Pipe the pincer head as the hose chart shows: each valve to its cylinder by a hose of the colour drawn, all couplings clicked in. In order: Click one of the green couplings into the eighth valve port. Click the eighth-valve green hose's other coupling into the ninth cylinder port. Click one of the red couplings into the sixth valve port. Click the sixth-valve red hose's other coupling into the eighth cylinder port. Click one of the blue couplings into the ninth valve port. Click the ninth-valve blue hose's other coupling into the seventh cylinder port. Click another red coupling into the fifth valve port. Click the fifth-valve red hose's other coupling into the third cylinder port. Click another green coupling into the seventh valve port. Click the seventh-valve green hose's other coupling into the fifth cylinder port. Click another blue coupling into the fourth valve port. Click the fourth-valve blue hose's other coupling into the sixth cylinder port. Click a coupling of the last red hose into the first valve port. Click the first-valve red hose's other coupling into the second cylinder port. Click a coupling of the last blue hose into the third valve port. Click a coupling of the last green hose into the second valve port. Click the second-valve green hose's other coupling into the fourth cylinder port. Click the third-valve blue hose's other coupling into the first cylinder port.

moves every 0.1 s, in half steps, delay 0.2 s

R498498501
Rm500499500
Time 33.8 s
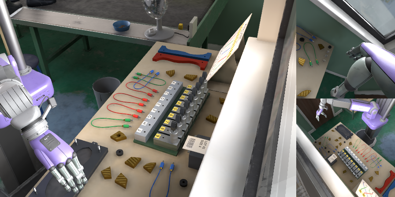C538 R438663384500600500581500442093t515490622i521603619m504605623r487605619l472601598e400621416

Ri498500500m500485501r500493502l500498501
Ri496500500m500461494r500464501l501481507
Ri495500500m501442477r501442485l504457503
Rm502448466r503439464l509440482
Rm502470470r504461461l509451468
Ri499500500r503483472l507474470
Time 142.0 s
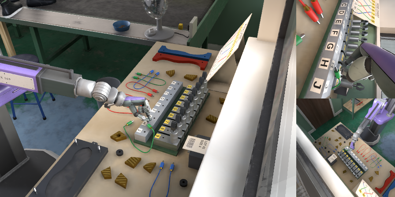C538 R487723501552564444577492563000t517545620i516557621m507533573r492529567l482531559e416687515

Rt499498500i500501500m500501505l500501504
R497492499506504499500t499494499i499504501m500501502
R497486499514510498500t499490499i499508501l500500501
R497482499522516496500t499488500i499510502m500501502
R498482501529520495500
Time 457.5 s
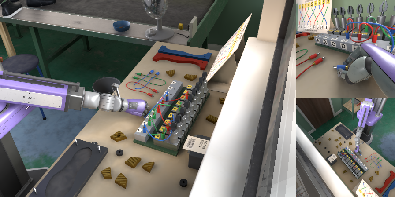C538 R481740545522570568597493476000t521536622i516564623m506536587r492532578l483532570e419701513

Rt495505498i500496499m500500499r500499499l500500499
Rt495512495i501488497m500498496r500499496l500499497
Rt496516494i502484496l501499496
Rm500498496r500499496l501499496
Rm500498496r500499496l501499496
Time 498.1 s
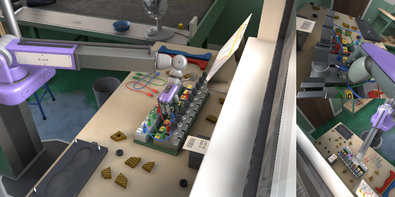C538 R515726511519596478424500435000t516535622i516561622m506537587r492531578l482532570e499678546

Rm501498496r500499496l502499496
Rm501498496r500499496l501499496
Rm500499496r500499496l501499496
Rm500499496r500499496l501499496
R496496499m500499496r500499496l501500497
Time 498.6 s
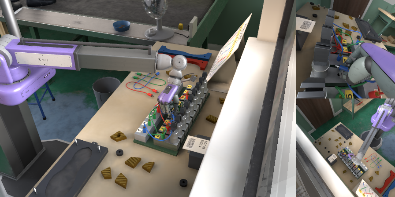C538 R515727511519596478424500435000t515536621i516560622m507533580r492530572l483531563e499678546

R496492499m500499496r500499496l500500497
R496488499m500499496r500499496
R496484501m500499496r500499496l500501498
R495480503
R493474506m500500497r500500497l500501499
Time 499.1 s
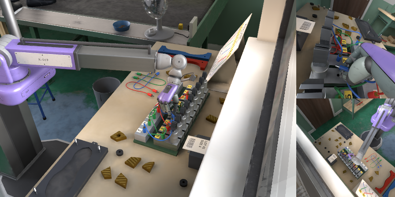C538 R514725511519596478424500435000t515536621i516560622m507532574r492528567l483530559e498677546

R492468508
R490464510
R492470508
Rm500501499r499501498
R496494501
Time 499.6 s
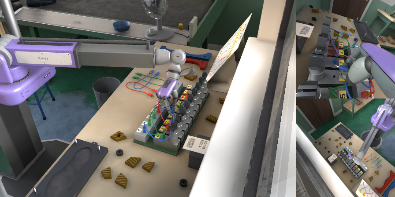C538 R513718513519596478424500435000t515536621i516560622m507532571r492528565l483531557e497671548

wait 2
R498498498
hold
R494484501500496500500
R489462505500488500500t501513495i502486496
R484440510500474498500
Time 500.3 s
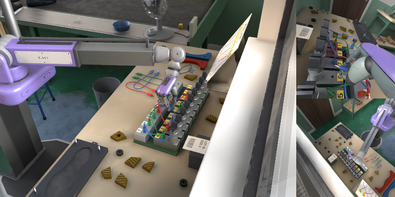C538 R513717514519596478425500434000t515536621i516560622m507533570r492529564l483531556e496670548

R478426513498460498500
R475428516497450497500
R473442516497444497500
R473458514497442497500
R473468514499442496500
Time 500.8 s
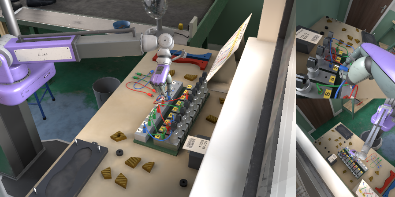C538 R508702518527595485452500412000t515536621i516560622m507533570r492529564l483531556e480657553

R473476514499442496500
R473480514499442494500
R471484515501442494500
R469488517501442496500
R467492518501442496500
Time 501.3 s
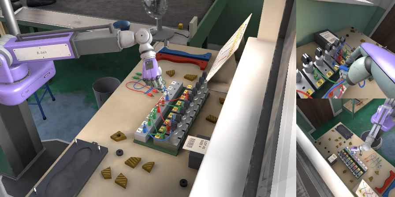C538 R502696523535594502506500400000t515536621i516560622m507533570r492529564l483531556e456653552

R466496520501442496500
R464498523503442495500
R462500523503442495500
R463506525505442495500
R461510527505440495500
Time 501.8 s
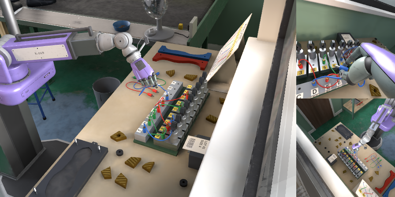C538 R494695529532593518550499413000t515536621i516560622m507533570r492529564l483531556e436654546

R462518533507440496500
R461528536507442496500
R464550539509444496500
R469574542509448496500
R476596538511456495500
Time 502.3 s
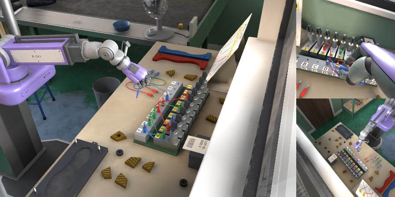C538 R485702538522591536585500448000t515536621i516560622m507533570r492529564l483531556e424660538

R484606530510468498500
R490606521508480498500
R497598513506488499500
R497580507
R499564504504498501500
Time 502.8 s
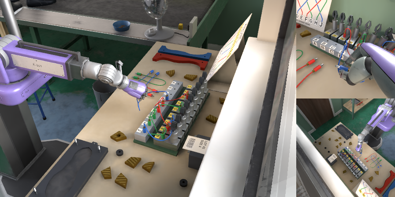C538 R481727545514588546596499472000t515536621i516560622m507533570r492529564l483531556e423682535

R498548502
R498534500502500500500
R498518500
R498506500
hold
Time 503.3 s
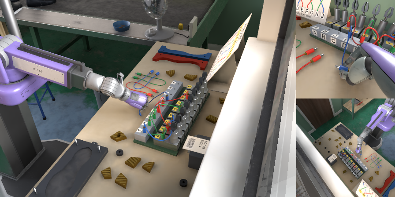C538 R481738546514587548596500472000t515536621i516560622m507533570r492529564l483531556e423691534

hold
Rt501511496i502488497m500500501r500501500l500500502
Rt501504498i501495499m500501507r500501504l501500506
R500498498t500495500i499504501m500502512r500501506l500500508
R500496498t500493500i499507501m500502513r499502511l500500508
R498494498t500493500i499508501m499503510l500500505
R498490498i499506501m499502506r500501506
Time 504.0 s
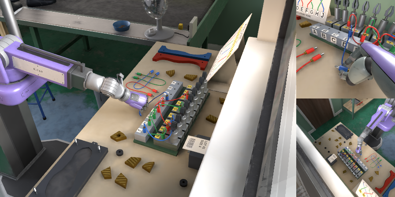C538 R481738546514587548596500472000t515533621i516562622m507534579r492530570l483531562e423691534

R496470491504500499500t500498500i500502500l500502506
R493450479508500498500
R485442454521500493500i500499500
R481452437533500490500
R483482442533500490500
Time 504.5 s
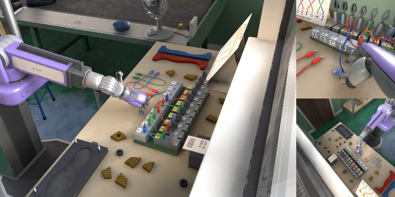C538 R480731544515585551596500472009t515528622i515567623m506536587r492531578l482532570e421686529

R490512463527500492500
R494518485515500494500
hold
R498500498502500500500
hold
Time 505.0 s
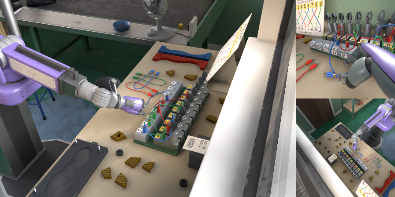C538 R478729535520571568596500472009t515527622i515567623m506536587r492531578l482533570e419691517

hold
R501504533499496496500i500498500
R504512563498492492500t500505499i501493499m500499499r500500498l500500499
R506522572496492491500t500500501i500498500m501500500r499500500l500500501
R508526562498494492500t500503501i500499500l500500501
